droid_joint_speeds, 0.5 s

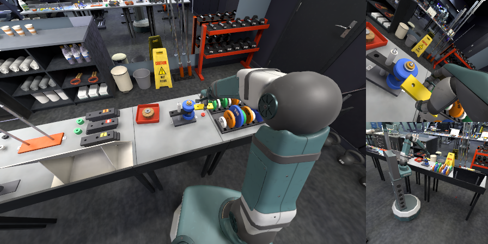R joints -17 18 113 12 -1, 580 174 980, 1 -1 -100, 95 31 0, 35, tips 15 21 124, 22 71 125, 4 71 125. Torso joints 599. Base. Head 11 53. Camera 13 187 1543, 60 12 -79, 19 -98 0

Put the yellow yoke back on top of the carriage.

[-0.27, 0.22, -0.44, 0.23, 0.04, 0.79, 0.000, 0.000, 0.000, 0.000, 0.000, 0.000, 0.000, 0.000, 0.000, 0.000, 0.000, 0.000, 0.000, 0.00, 0.00]
